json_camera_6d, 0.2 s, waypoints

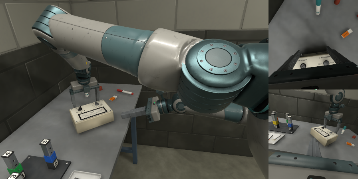R -46 119 779, -93 25 28, 15 -45 88, 0. L -278 83 985, -10 76 64, 86 -25 44, 120. Camera 567, -4 -89 -45
{"right": {"position": [-0.046, 0.119, 0.779], "rotation": [-0.343, -0.860, -0.377, 0.149, -0.446, 0.883], "gripper": 0.000}, "left": {"position": [-0.278, 0.083, 0.985], "rotation": [-0.492, -0.600, 0.631, 0.864, -0.250, 0.437], "gripper": 0.120}}

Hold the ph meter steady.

{"right": {"position": [-0.046, 0.119, 0.777], "rotation": [-0.343, -0.860, -0.377, 0.149, -0.446, 0.882], "gripper": 0.000}, "left": {"position": [-0.237, 0.116, 0.921], "rotation": [-0.501, -0.582, 0.640, 0.861, -0.260, 0.437], "gripper": 0.120}}
